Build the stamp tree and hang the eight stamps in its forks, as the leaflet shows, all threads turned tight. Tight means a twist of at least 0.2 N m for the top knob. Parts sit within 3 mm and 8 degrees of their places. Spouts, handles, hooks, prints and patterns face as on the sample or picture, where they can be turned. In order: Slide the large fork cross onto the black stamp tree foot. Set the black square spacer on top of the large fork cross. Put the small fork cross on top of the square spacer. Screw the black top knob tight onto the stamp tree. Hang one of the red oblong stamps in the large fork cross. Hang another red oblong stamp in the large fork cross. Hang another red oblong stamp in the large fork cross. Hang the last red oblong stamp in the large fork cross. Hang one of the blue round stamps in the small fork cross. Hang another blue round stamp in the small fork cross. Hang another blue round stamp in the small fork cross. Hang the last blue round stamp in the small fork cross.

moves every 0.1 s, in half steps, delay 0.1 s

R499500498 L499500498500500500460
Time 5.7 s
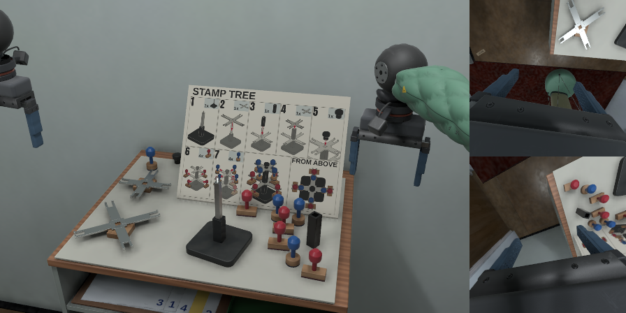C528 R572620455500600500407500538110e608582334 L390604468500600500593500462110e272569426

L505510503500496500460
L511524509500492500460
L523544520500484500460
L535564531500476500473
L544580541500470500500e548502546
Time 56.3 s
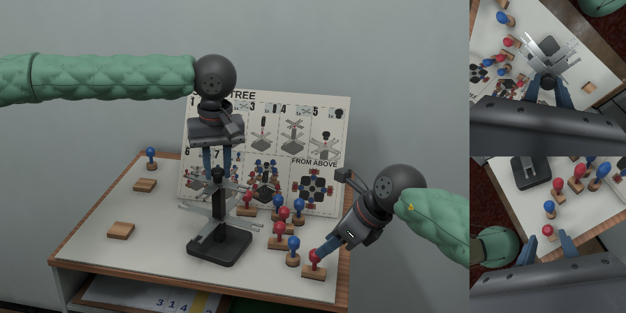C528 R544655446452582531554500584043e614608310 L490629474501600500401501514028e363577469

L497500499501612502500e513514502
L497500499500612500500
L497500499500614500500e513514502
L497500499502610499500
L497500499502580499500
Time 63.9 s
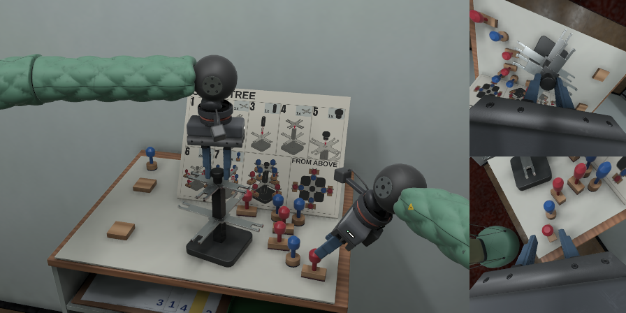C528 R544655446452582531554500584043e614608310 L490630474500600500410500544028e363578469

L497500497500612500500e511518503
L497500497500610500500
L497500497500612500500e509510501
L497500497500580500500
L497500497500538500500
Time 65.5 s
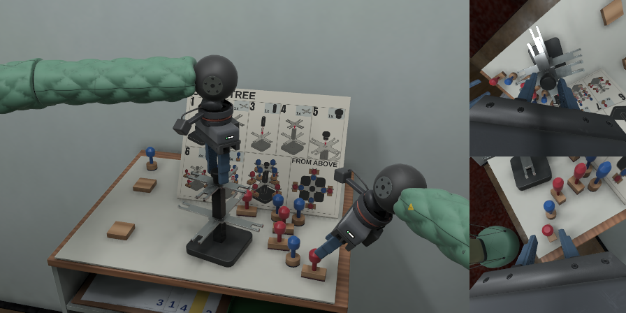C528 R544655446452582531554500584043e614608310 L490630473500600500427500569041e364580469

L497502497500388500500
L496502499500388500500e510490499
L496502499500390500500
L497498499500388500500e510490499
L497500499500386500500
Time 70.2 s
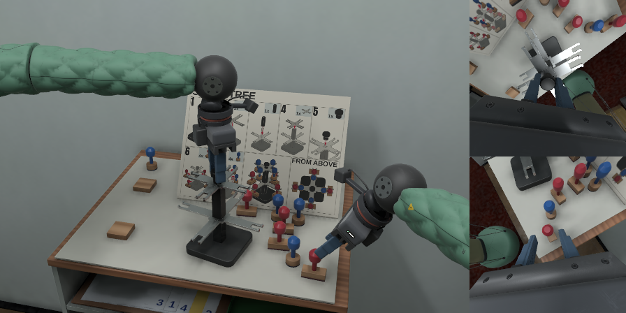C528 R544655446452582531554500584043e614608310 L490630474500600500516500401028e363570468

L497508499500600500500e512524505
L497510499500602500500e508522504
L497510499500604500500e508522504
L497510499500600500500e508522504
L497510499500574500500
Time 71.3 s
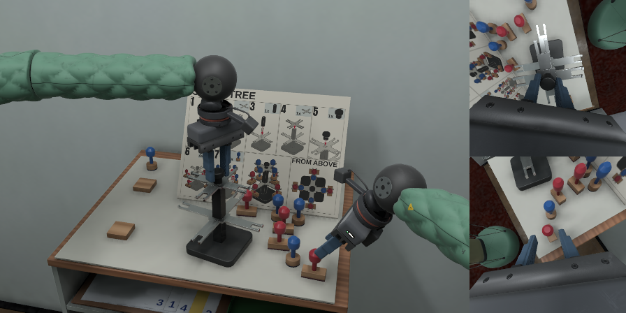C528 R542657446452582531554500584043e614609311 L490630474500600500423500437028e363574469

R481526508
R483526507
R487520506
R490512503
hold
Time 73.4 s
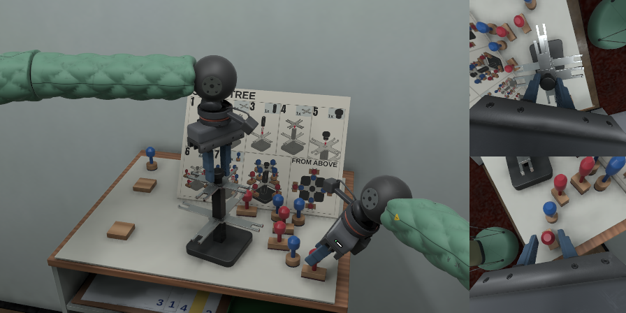C528 R539662448452582531554500584025e613611314 L490630474500600500422500437043e363574469

hold
hold
R496496499 L497498497
R492482494 L495488497500502500500
R483468486 L496474501
R456464467499504498500 L496454514495498497500
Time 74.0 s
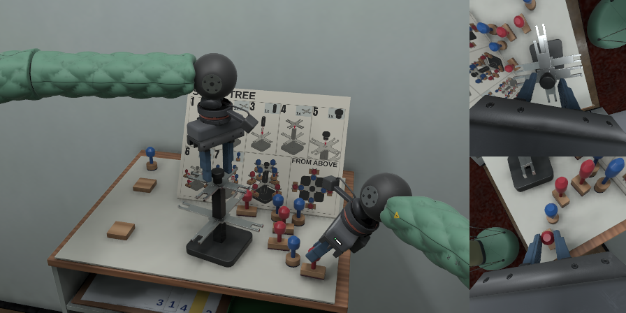C528 R538658447452582531554500584025e613610313 L490627474500600500422500438043e363573468

R429468455500508500500 L501446531489496493500
R406472460500508500500 L516464560483494484500e511516503
R395478472500506500500 L533492580477490480500e525540507
R388486482500506500500 L540514590474488477500e534554508
R385486487500506500500 L541530586476490476500e540562508
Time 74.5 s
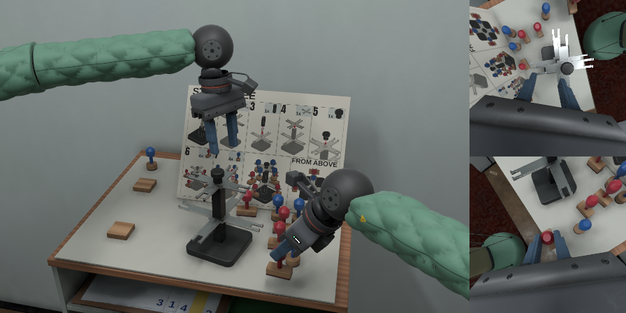C528 R511652438454582534560500580025e613608317 L497621492516597482427499432043e365578469

R385484487500506500500 L535552573478490475500e531578507
R386482489500506500500 L527572559478490475500e527584506
R383486494500506500500e470500593 L517590547480490477500e513590507
R389492507500506500500e464500599 L510596532483490478500e508586504
R404498530500506500500e459502603 L505598522486492481500
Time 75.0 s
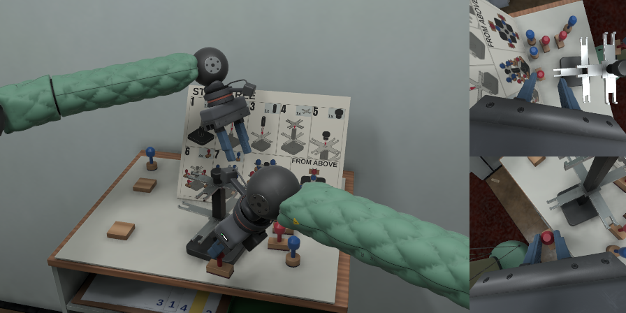C528 R485648438456582537564500577025e606607338 L503639505535588467432500426043e368598470

R431508548500508500500e461510590 L498590515487494485500
R464508553 L499568509493496490500
R492508540 L497544503496496493500
R502504520503502501500 L499518498
L499506496
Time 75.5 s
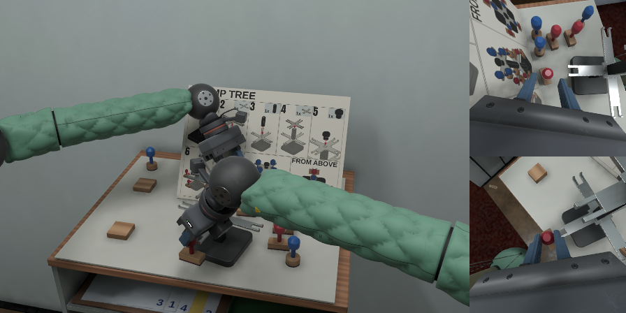C528 R476650449458582538567500574025e600608352 L503655508544582463435500424043e366610470

hold
hold
hold
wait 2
R501500497
hold
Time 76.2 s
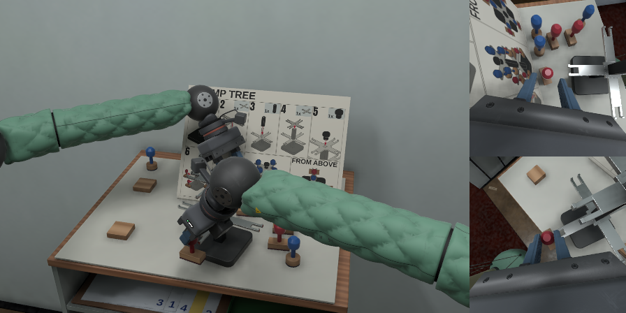C528 R476650449458582539567500574025e600609352 L503655508544582463435500424043e366610470

hold
hold
R502502506498500501500
R506502513
R511502522498500501500
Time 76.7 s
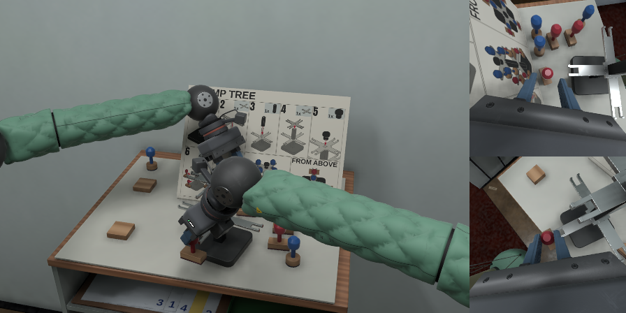C528 R477650450457582538567501574025e600609352 L503655508544582463435500424043e366610470

R512502526
R512504524
R507506515
R502510508
R500512500
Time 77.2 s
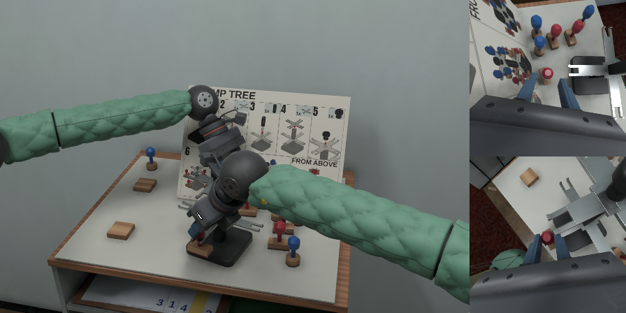C528 R480651455457582538568501574025e599610353 L503655508544582463435500424043e366610470

hold
R497504499
hold
hold
R499500496500500500518
hold
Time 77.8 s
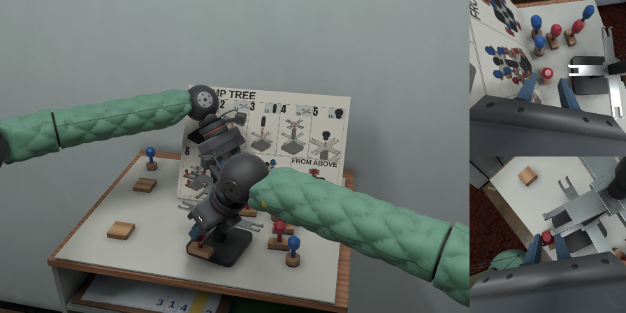C528 R480652455457582538568501574025e599610353 L503655508544582463435500424043e366610470

hold
R497502499
R499500498
R504490492502500499500
R513476488e507482489
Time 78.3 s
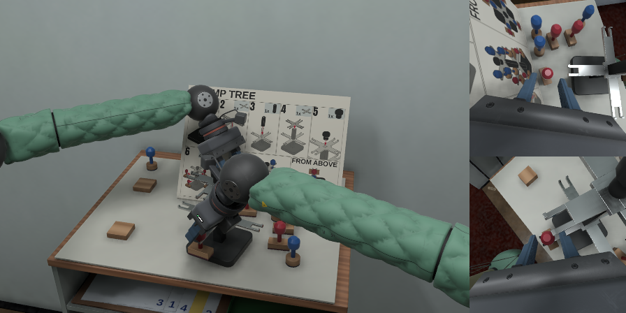C528 R480652455457582538568501574043e600610352 L503655508544582463435500424043e366610470

R526468483
R546468486
R568486498500498500500
R590504512
R594516521500498500500
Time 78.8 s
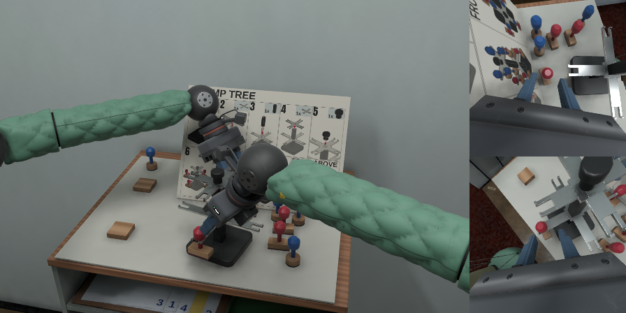C528 R493646453457582538567500574043e605607341 L503655508544582463435500424043e366610470

R594518525
R594522532499498498500e509504476
R591524537
R578524543502498499500
R567524546502498499500
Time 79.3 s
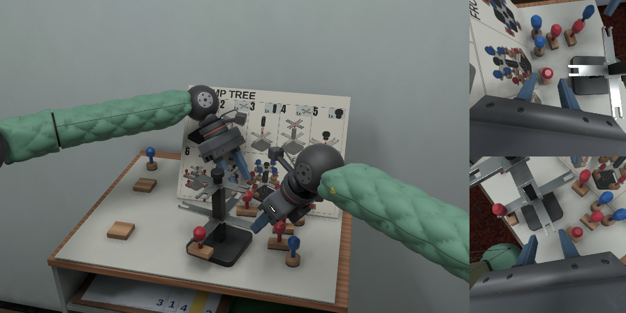C528 R519652463456582538565500576043e608609334 L503655508544582463435500424043e366610470

R548520540500498500500
R529514527
R510506514
R501502504501500497500
L497500499
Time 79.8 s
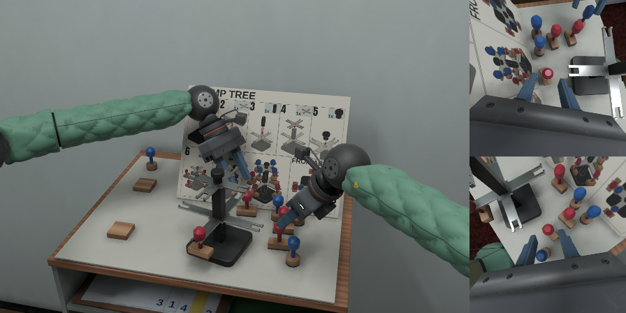C528 R527655469456582537565501576043e607611335 L503655508543582463435500424043e366610470

hold
hold
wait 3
R497498499
hold
hold
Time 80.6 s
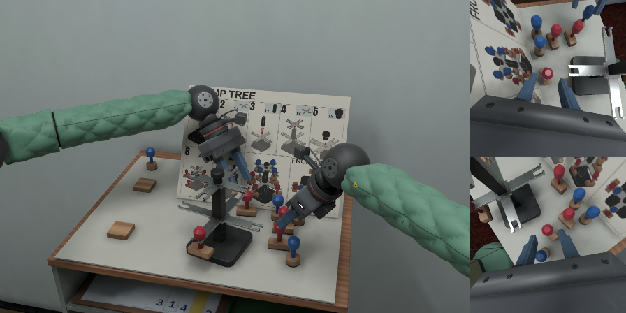C528 R527655469456582537565500576043e607610335 L503655508544582463435500424043e366610470

hold
R492508502
R487518506
R484526509
R482528510
R484526509
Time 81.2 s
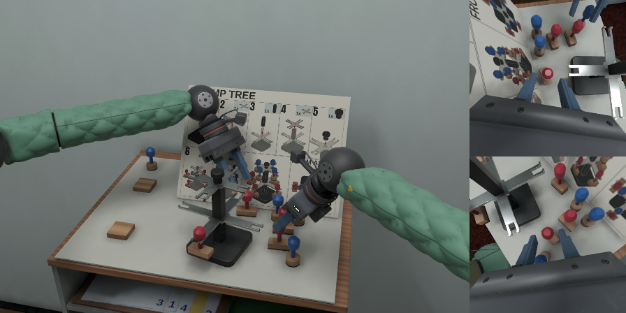C528 R525659471456582537565500576043e606613338 L503655508544582463435500424043e366610470

R485520507
R490512503
R496504501
hold
hold
R497500499500500500460
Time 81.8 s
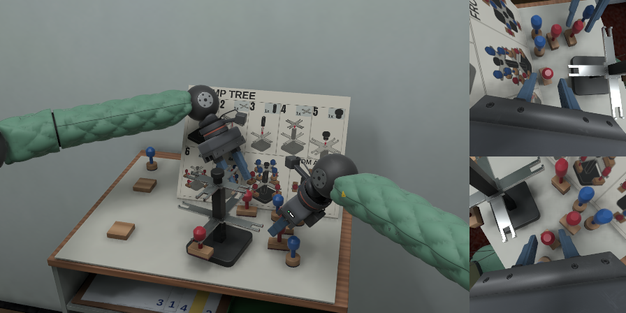C528 R523662473456582537565500576043e605614340 L503655508544582463435500424043e366610470

R497500499500500500460
R497500499500500500460
R497500499500500500471
R497498499
R497486499500496500500
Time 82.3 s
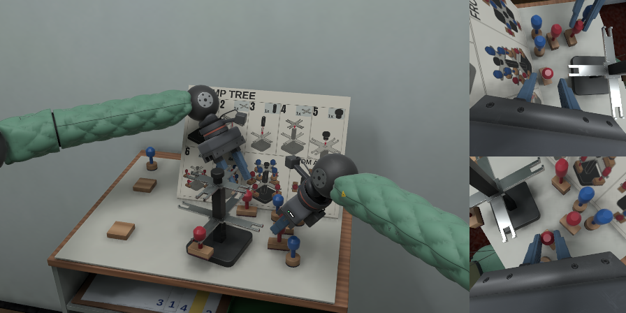C528 R523662473456582537565500576025e605614340 L503655508544582463435500424043e366610470

R499472496500490500500e495486516
R499466496500480500500e493488519
R499468496500470500500
R497476497500466500500
R496482495500464500500
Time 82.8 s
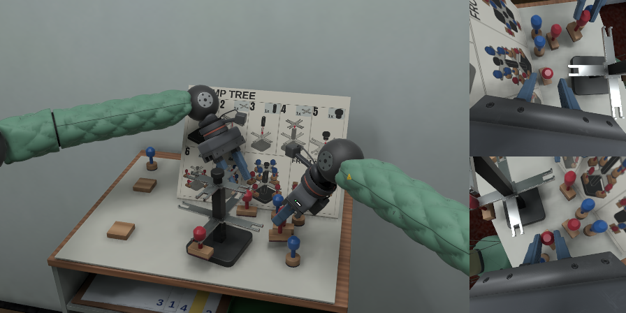C528 R523654472449582527548500588025e604612342 L503655508544582463435500424043e366610470

R496488493500462500500
R495490491500462500500
R495490491500462500500
R495494491500462500500
R495496489500464500500
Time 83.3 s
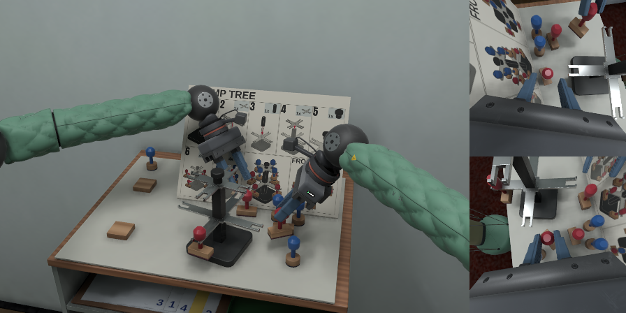C528 R523652470443582507512500599025e601613348 L503655508544582463435500424043e366610470

R494496487500462500500
R494494487499462498500
R494496487500462500500e479496540
R496496487500462500500
R495498485500462500500
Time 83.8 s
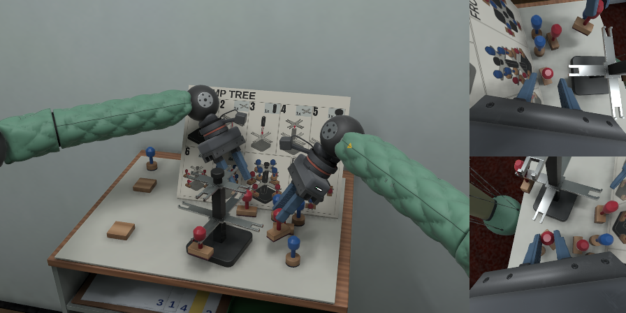C528 R522651467443581489480500598025e598612355 L503655508544582463435500424043e366610470

R493498483499462498500
R492496481500464500500
R485496473500464500500
R482496468500468500500
R471498475499478498500
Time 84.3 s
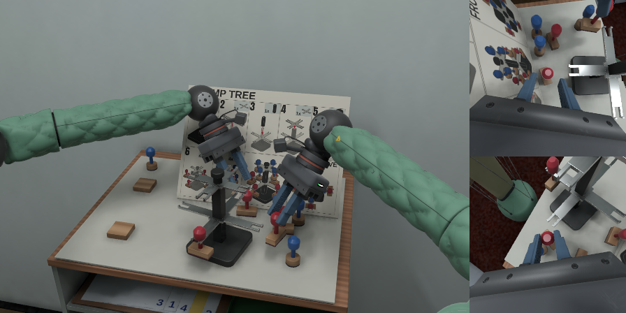C528 R519650461451582470448500585025e595613360 L503655508544582463435500424043e366610470

R468498485499488498500
R477500494500496500500
hold
R497500499
hold
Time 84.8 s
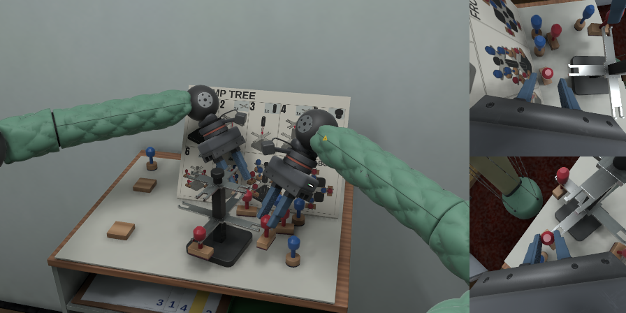C528 R515650460452582468445500584025e594613362 L503655508544582463435500424043e366610470

L499502498
R492500502 L503508495
R483500507 L507516489
R474502510 L512524486
R470504511 L512528486
R474504510 L511524488
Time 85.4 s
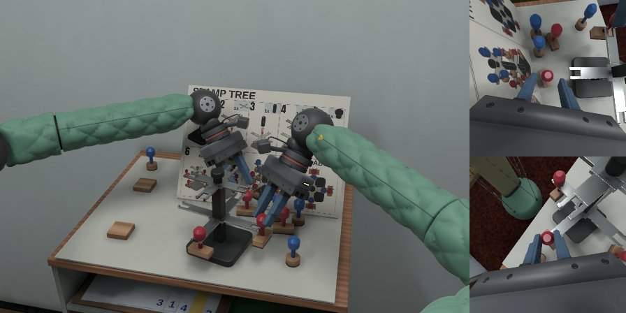C528 R510650462452582468445500584025e591613365 L505659506544582463435500424043e367613469

R481506508 L509520489
R490510503500502500500 L504512492
R496512499
R497508499
hold
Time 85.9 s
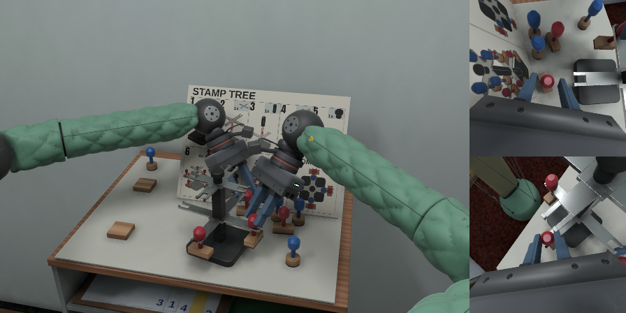C528 R508652463451582469446500584025e590614367 L507662504544582463435500424043e368614469

hold
hold
R499500498499500498518 L499500498500500500460
L499500498500500500460
L499500498500500500460
L499500498500500500460
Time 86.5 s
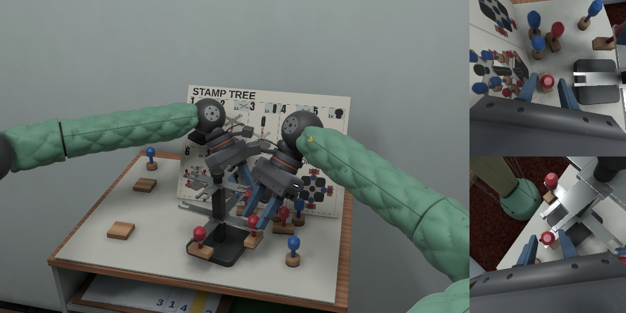C528 R508652463452582468446501584043e590614367 L507662504543582463435500424026e368614469

L499500498500500500474
hold
R504494499502498499500e495492510 L497490499500502500500
R513484502505496496500 L497474499500506500500e519488500
R524476503509494489500 L497456499500514500500e530480501
R534474500514490479500 L497440499500526500500e549478502
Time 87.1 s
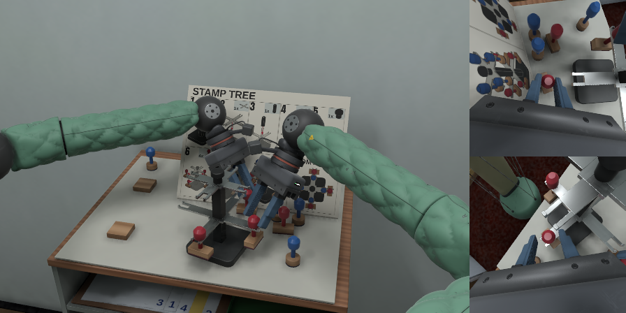C528 R511649464456585470444500583043e591610367 L507657505542582461431500427025e370611470

R537482497519486473500 L498446494500532500500e554482500
R536486495522484470500 L493462485500534500500e548484500
R534494489525484471500 L488484474500528500500
R537496484525484471500 L482498468500516500500
R540500475523486474500 L483506472
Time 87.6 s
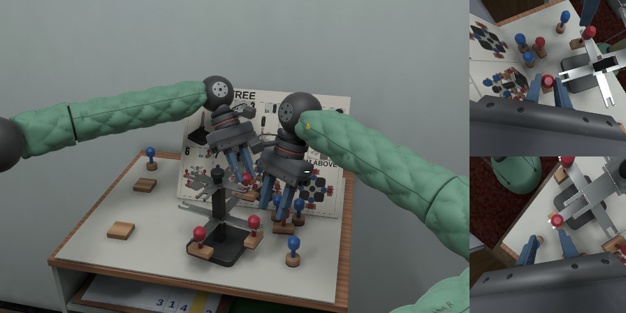C528 R520646463479596482434500575043e595602362 L505649501531582452416500446025e374608470

R541506464523486474500 L491506484
R540510460521488479500 L498502494
R533512465516490485500
R520510477510494491500 L497500499
R507506489
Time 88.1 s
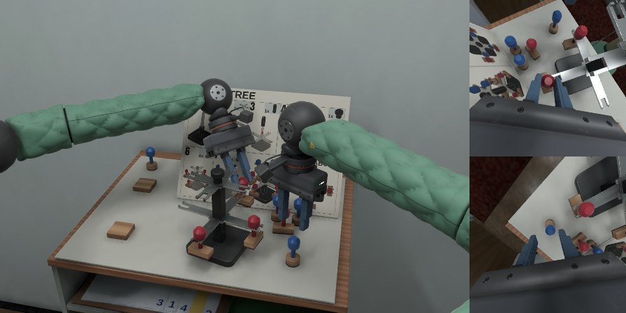C528 R530648454499600499426500568043e602600350 L504649498531582452416500446025e372609470

R499500496
hold
hold
hold
L493500492
L491500484501500502500
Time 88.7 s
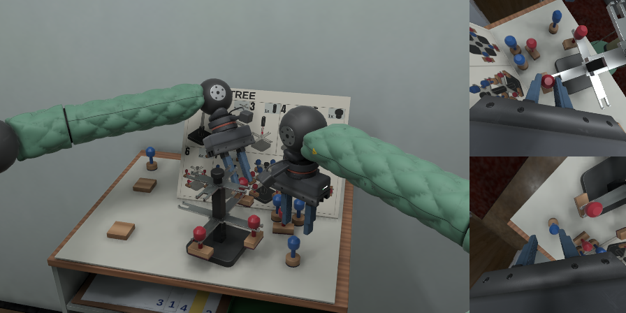C528 R531648454500600500426500567043e602600349 L504649498531582452416500446025e372609470

L486502475
L483502472
L483504474e489504499
L490506480
L495510489
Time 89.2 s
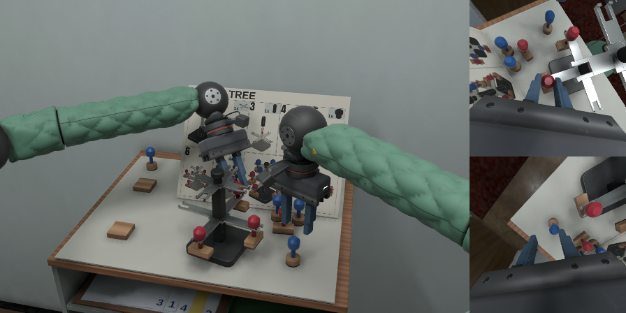C528 R531648454500600500426500567043e602599349 L501650492530582452416499446025e367609470

L496514495
hold
hold
L497500499
hold
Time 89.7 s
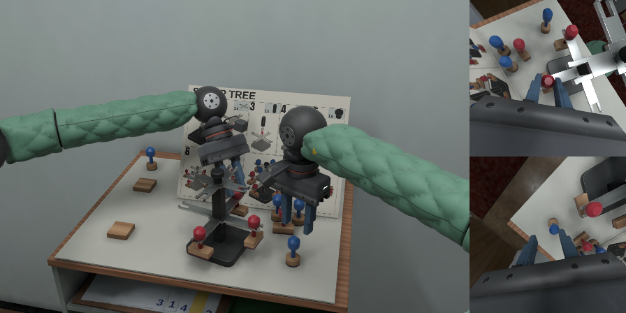C528 R531648454500600500426500567043e602599349 L500652492530582452416499446025e366610470

L497502499500500500518
hold
L497500499
hold
L498498501
L496486508
L495472516502506499500
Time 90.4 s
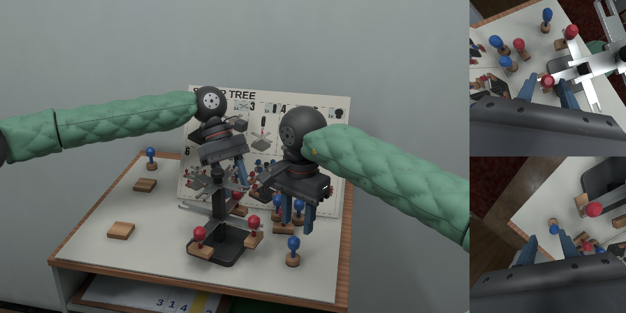C528 R531648454500600500426500567043e602599349 L500651492530582452416499446043e367609470

L501460525506516500500
L513458529509528501500e573468500
L532462522509534503500e597464497
L545472511510536505500e613466492
L559482501512536505500e621476485
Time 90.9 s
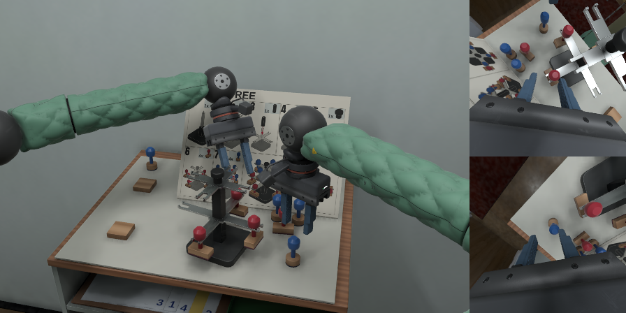C528 R531648454500600500426500567043e602600349 L505642498519585451406500465043e382601470

L567490492511536503500e628478481
R497500499 L567510481513536502500e614488475
L559530473513536500500e601504475
L551548468511534501500e588512475
L542558466510532499500
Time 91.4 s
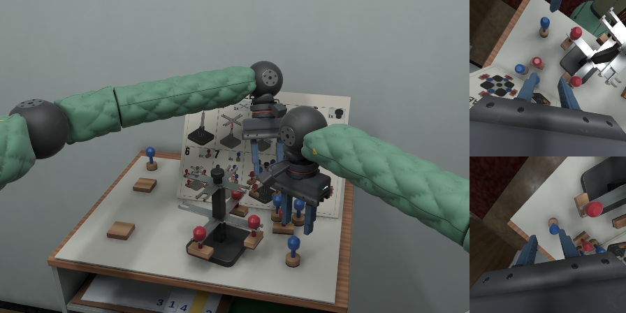C528 R531648454500600500426500567043e602599350 L521644495501590457400500497043e406598465

L531552472510524499500
L518536478506516498500
L507520487504508499500
hold
hold
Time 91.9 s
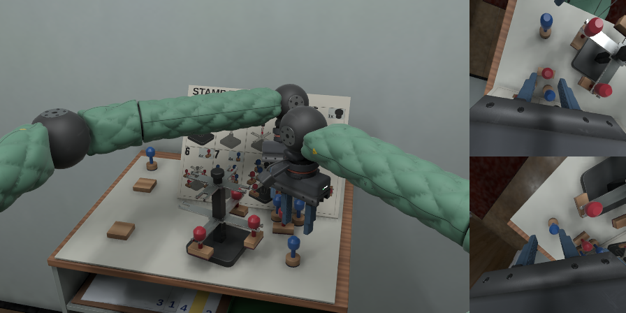C528 R531648454500600500426500567043e602599350 L528654489495593463401500514043e412601463

L497500499500500500500
hold
L498508494
L496518489
L494528487
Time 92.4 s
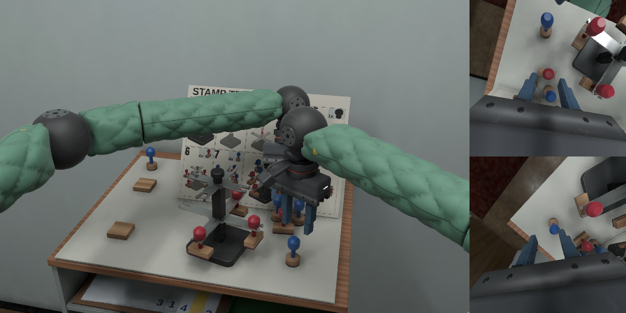C528 R531648454500600500426500567043e602600350 L528657488495593463401500514043e412603463

L494532487
L496530487
L496524489e513514494
L496512493e515504495
hold
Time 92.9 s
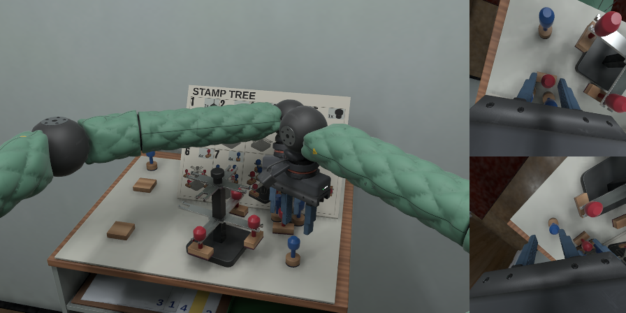C528 R531648454500600500426500567043e602599350 L527663486495593463401500514043e411605463

hold
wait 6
L497500499500500500460
L497500499500500500460
L497500499500500500460
L496500499500500500474
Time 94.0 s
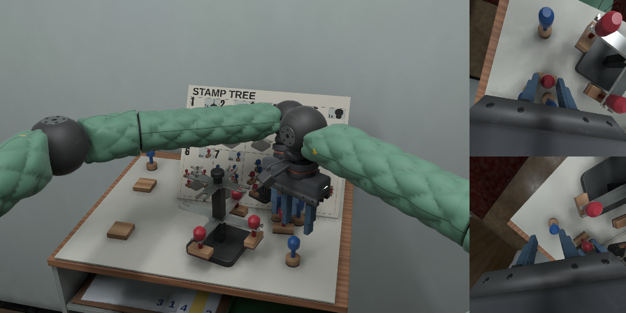C528 R531648454500600500426500567043e602599350 L527662486494593463401500514025e411605463

hold
L497500499
L496492499
L492476502500498500500
L484452509499492498500
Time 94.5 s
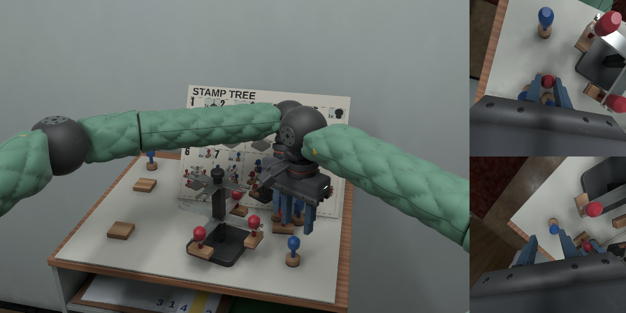C528 R531648454500600500426500567043e602599350 L527660486494593463401499513025e410604464

R497500499 L474432517499486498500
L463418524500480500500e473462508
L458410528500478500500e469454509
R496506501 L455408531500476500500
R494518508 L453410531500474500500
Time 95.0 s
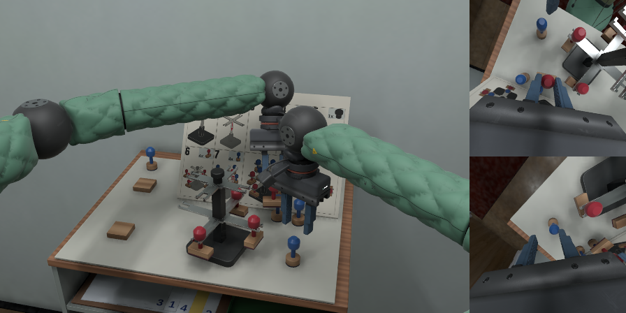C528 R531648454500600500426500567043e602600350 L519642492501593463400500498025e399594467

R495526516 L449414532500472500500
R494530523 L439422532500468500500e448466508
R496524520 L427434529500466500500e433470508
R497512509502500499500 L422450524498464501500e429482507
L417470517498464501500e418496505
